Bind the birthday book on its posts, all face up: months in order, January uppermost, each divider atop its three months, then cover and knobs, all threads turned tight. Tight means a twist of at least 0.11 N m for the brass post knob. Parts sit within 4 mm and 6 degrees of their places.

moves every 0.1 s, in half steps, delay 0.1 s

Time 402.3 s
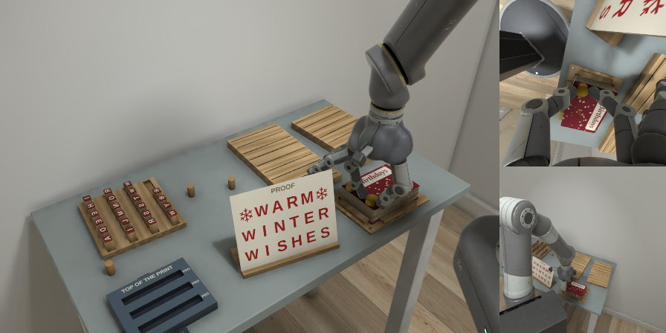C537 R558656435500600500424500565021t500476677i530624657m500520679r470625657e580508379

R500502500500582500500t500515494i500492506m500478490r500492506
R500500500500600500500i500492506m500480491r500492506
R502500499500604500500t500516494i500492506m500478491r500492506
R502500499500604500500i500492505r500492505e479504485
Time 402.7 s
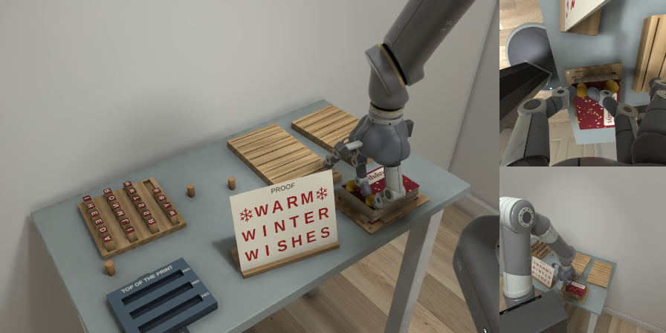C537 R558656435500600500467500595019t500477675i530616664m500518677r470616664e578509378

R500500500500602500500i500492505r500492505
R500500500500602500500t500515495i500492505r500492505
R500500500500602500500i500492505r500492505
R502500499502602499500i500492505r500492505
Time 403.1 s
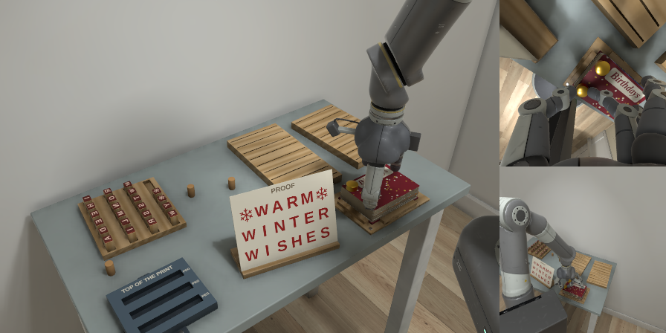C537 R559656435500600499544501590019t500477675i530606670m500519677r470606670e573510375

R502500499502604499500i500491504r500492504
R502502499500604500500
R500502500500604500500e444522473
R500504500500602500500i500499501r500498501
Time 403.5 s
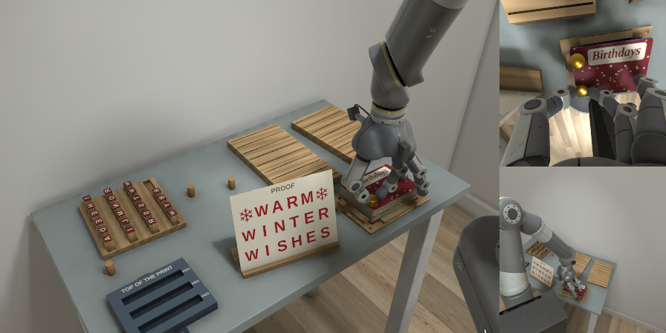C537 R559656435500600500595500532018t500477675i530596676m500519677r470597675e566512371

R499504498499598498500
R499504498499576498500
R499506496500550500500t500511496m500482493
R499508498500524500500t500506498i500503498m500488496r500503499
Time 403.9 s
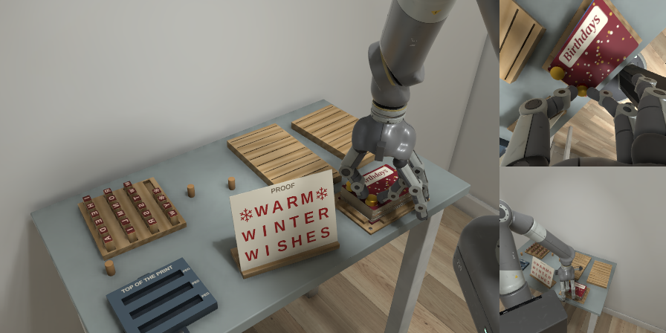C537 R559655435500600500593500463015t500479675i530595676m500517676r470595676e554517364

Rt500502500i500507496m500494499r500507497
Rt500501500i500511494m500497500r500511494
Rt500501500i500512493r500511493
Rt500501500i500511494m500496499r500510494
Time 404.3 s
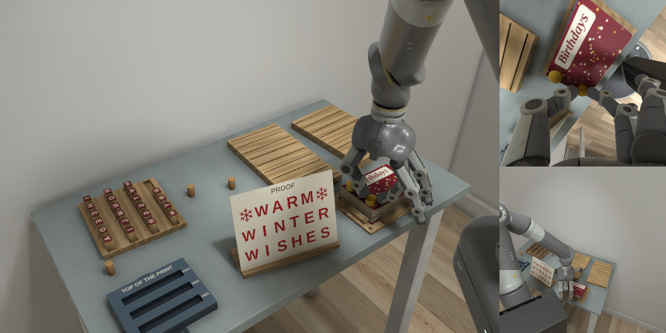C537 R559655435500600500589500454015t500479675i530601673m500518677r470602673e552518363

Ri500508495r500507495
hold
Ri500503498r500503498
hold
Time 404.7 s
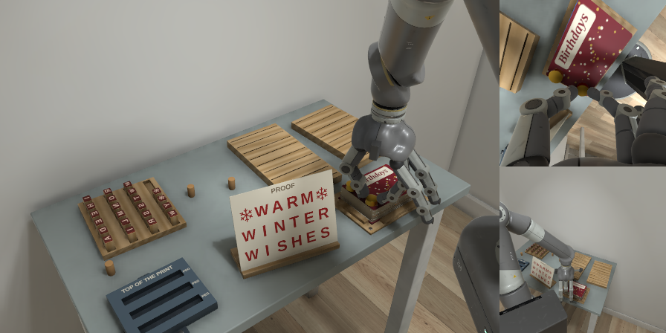C537 R559655435500600500589500453016t500479674i530613666m500518677r470612667e552518363

Rm500496499
Rt500501500i500499501m500498500r500499500
R499506498t500499500m500501500r500498501
R499506498500502500500t500498500m500502500
R499506498500498500500t500496500m500503500
R502506499499462498500m500502500
R502504499499424498500
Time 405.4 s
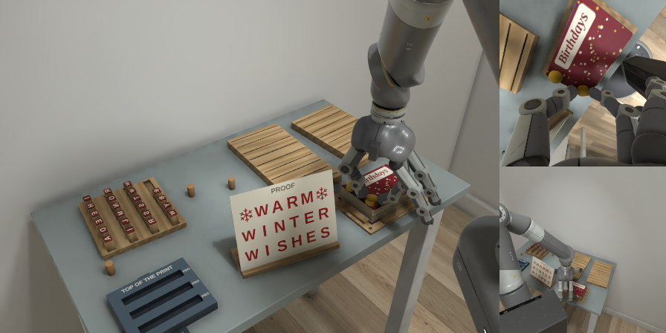C537 R559655435499600500588501453021t500477674i530613666m500521677r470612666e552519363

R501502502498406501500t500498500
R500500500500408500500t500497501i500512491m500499501r500513490
R500500500500440500500m500491501
R500502500500476500500t500503500i500507494m500494499r500508494
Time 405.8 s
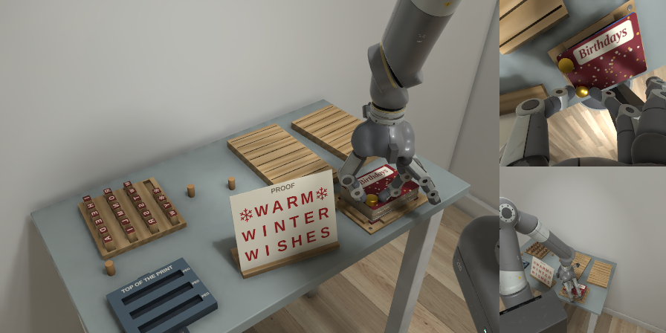C537 R559656435500600500599500515025t500474675i530616664m500522677r470615665e562513369

R500502500t500511497i500498502m500486494r500495504
Rt500516495i500493505m500479490
Ri500492506r500492506
R500500500500502500500t500515495i500492506m500478491r500492506
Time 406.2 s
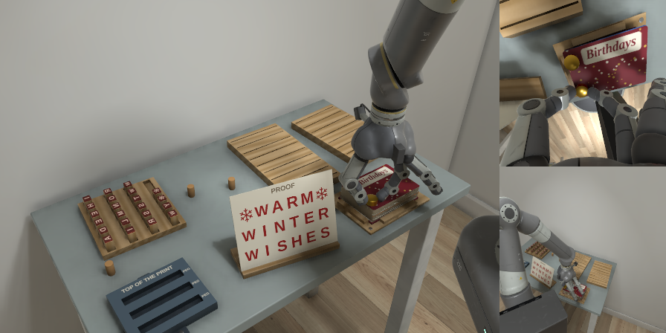C537 R559656435500600500597500526019t500476675i530619662m500518677r470618662e563513370

R500500500500522500500i500492505r500492505
R500500500500546500500i500492505r500492505
R499500498500556500500i500492505r500492505
R500500500500558500500t500510497i500492505m500484494r500492505
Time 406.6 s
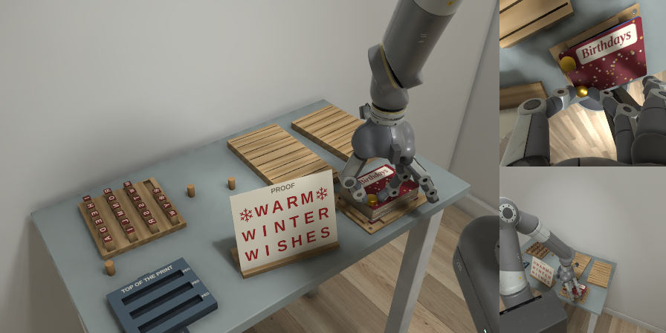C537 R559656435500600500600500509018t500477675i530608669m500518677r470609668e561514368

R500500500500556500500t500511496i500492504m500482493r500492505
R499500502500550500500t500513496m500480492r500491504
R501502502500542500500t500515495i500496502m500478491e478512490
R500502500500532500500i500496502r500495502
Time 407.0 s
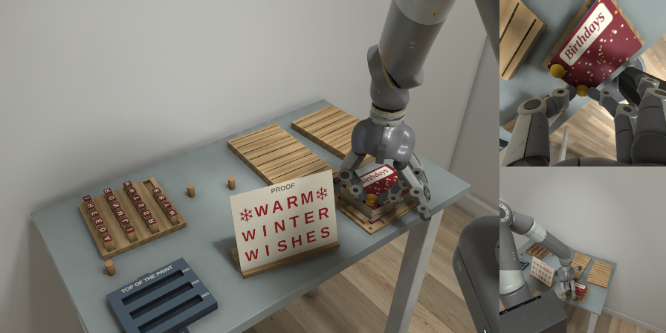C537 R559656434500600500595500468019t500477675i530599675m500518677r470599674e554517365

R499502498500518500500
R500502500500508500500
hold
hold
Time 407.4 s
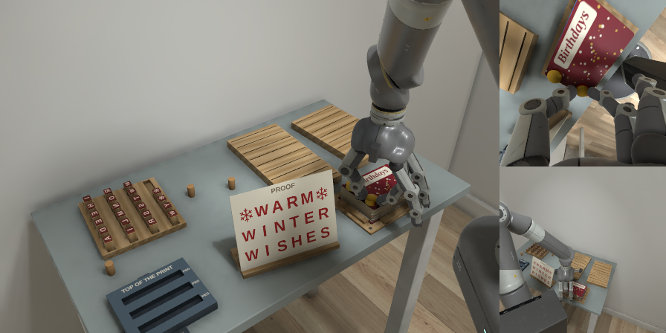C537 R559656435500600500588500453018t500477675i530595676m500518677r470594676e551519363

R500502500500514500500
R500502500500528500500
R499502498500532500500
R499502498500530500500
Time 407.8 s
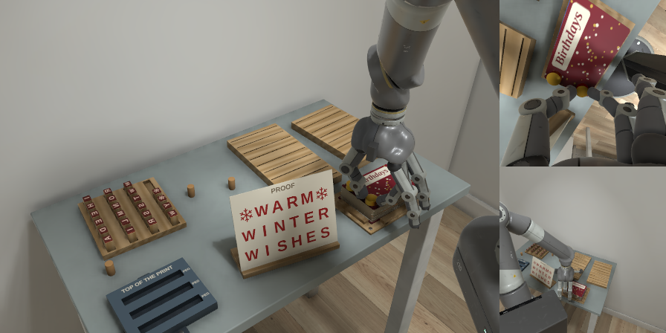C537 R559656435500600500583500444018t500477675i530595676m500519677r470594676e549520362

R502502499500518500500
R502502501
hold
R502502501499500498500
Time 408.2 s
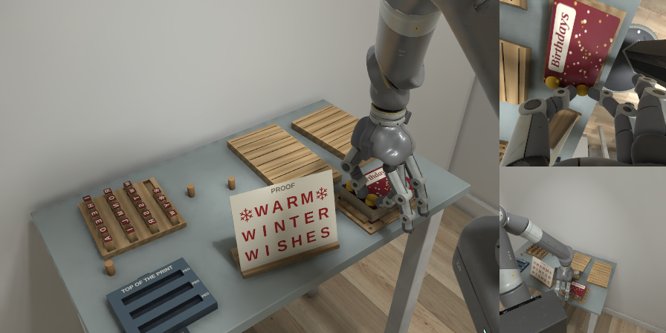C537 R558656434499600500574501433018t500477675i530595676m500519677r470594676e547522361

hold
R502502501500500500500
hold
hold
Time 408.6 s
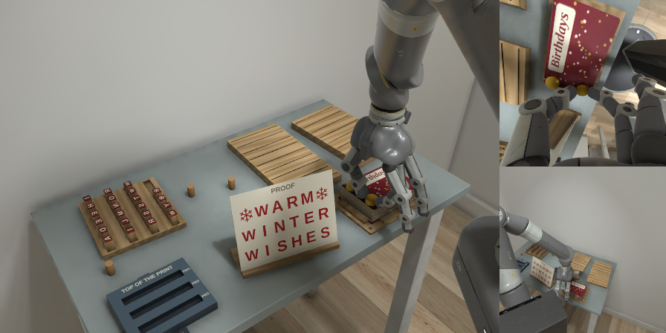C537 R558656434500600500574500433018t500477675i530595676m500519677r470594676e546522361

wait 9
R502500501t500513495m500481492
Rt500505498m500492497
R502498501t500499500m500501500
R502498501500502500500t500498500m500502500
R502498501t500497500m500503500
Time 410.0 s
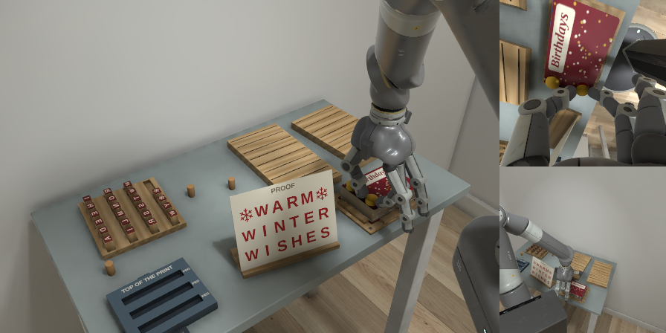C537 R558656434500600500574500433020t500476675i530595676m500520678r470594676e547522361

R502492501499498498500t500499500m500500499
R502474499t500497500m500503500
R500454500t500488500i500514492m500513500r500514493
R504436507t500484501i500522487m500518501r500517491
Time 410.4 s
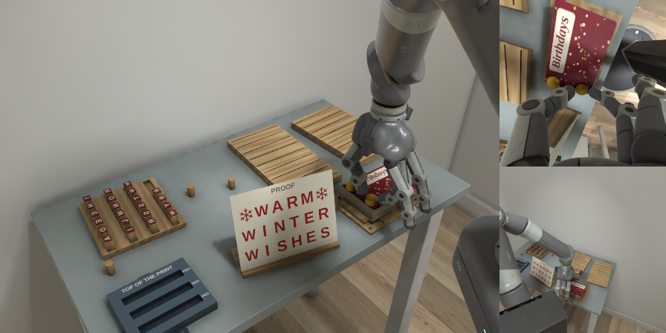C537 R559653435500600500574500433025t500474675i530595676m500522677r470594676e548521359

R509424516i500523485r500517490
R516418526500500500500t500492500i500515489m500508500r500516489
R522422533i500509493r500513490e530482497
R519438530i500505496m500502500r500510492
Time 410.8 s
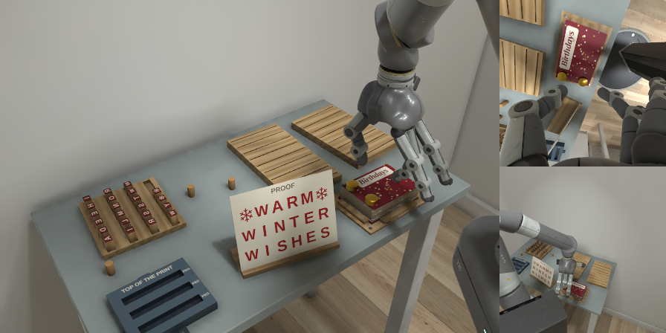C537 R561637438500600500574500433056t500459676i530619662m500539678r470614665e554518353

R513456521i500503498
R505476511
R501490504
Ri500501499
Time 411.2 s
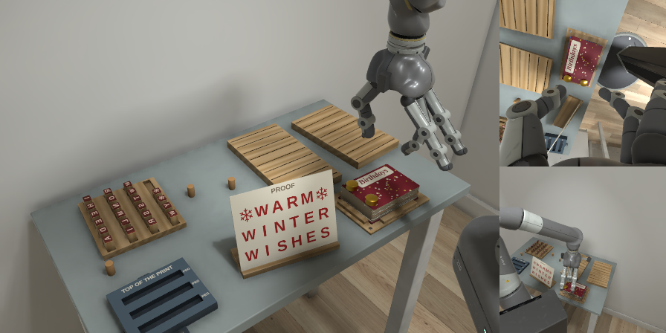C537 R564627442500600500574500433060t500458676i530624658m500540678r470624657e557516353

hold
hold
hold
hold
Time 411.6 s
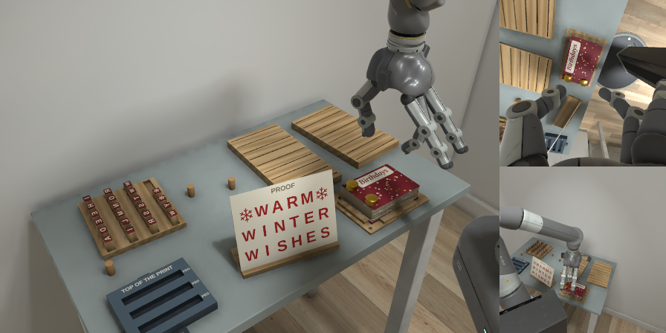C537 R564626443500600500574500433060t500458676i530625657m500540678r470624657e557516353

hold
hold
hold
hold
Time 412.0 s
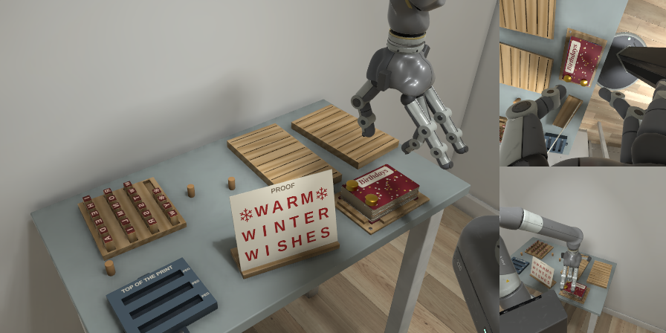C537 R564626443500600500574500433060t500458676i530625657m500540678r470624657e557516353

done
